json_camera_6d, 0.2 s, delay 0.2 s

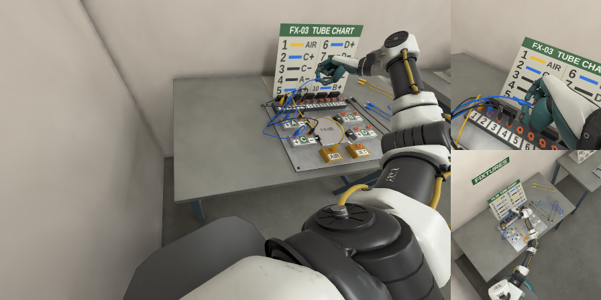R 385 -294 630, -51 36 78, -26 -93 26, 2, tips 17 34 106, 19 57 108, 7 45 62, -10 43 56, -22 42 51. Base. Head -27 48. Camera 487, 7 -54 -84
{"arm": {"position": [0.385, -0.294, 0.630], "rotation": [-0.818, 0.068, -0.572, -0.259, -0.930, 0.260], "gripper": 0.002, "thumb": [0.017, 0.034, 0.106], "index": [0.019, 0.057, 0.108], "middle": [0.007, 0.045, 0.062], "ring": [-0.010, 0.043, 0.056], "little": [-0.022, 0.042, 0.051]}, "base": [0.000, 0.000, 0.000], "head": [-0.469, 0.838]}

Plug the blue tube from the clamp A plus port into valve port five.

{"arm": {"position": [0.393, -0.283, 0.649], "rotation": [-0.728, -0.373, -0.576, 0.073, -0.877, 0.475], "gripper": 0.000, "thumb": [0.018, 0.041, 0.103], "index": [0.020, 0.051, 0.104], "middle": [0.007, 0.044, 0.063], "ring": [-0.010, 0.043, 0.055], "little": [-0.022, 0.042, 0.051]}, "base": [0.000, 0.000, 0.000], "head": [-0.469, 0.838]}
